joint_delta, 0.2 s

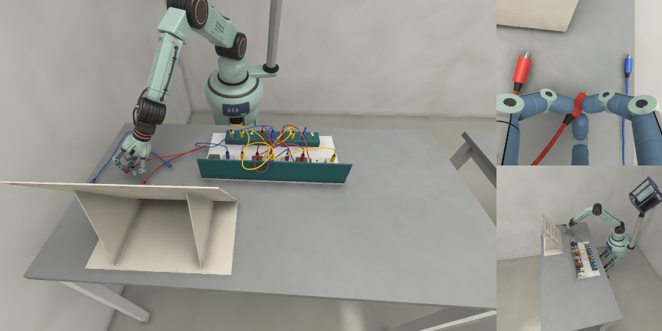R joints 30 40 87 -51 23 143, 522 -425 49, 22 -55 -80, -65 -70 30, 11, tips 0 -15 132, 10 6 135, -12 8 133. Torso joints 255. Base. Camera 1130 -36 688, -67 6 -74, 11 99 -2

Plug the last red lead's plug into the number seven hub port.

R499491506506503494489t500505497i501500501m506494495 B500500500
